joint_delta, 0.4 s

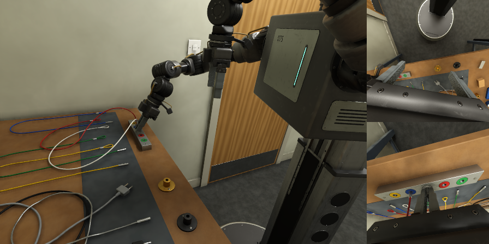R joints 58 43 -70 102 -60 -35 105, 583 -234 841, 46 21 -86, -41 91 0, 7. L joints 127 -5 -94 121 -63 27 -138, 315 -33 1100, 0 0 -100, 0 100 0, 110. Torso joints 748. Base. Camera 440 576 1268, -6 -90 -43, -100 3 8

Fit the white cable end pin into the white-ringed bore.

R501497498495496501500525 L500499499497500501498500 B500500500
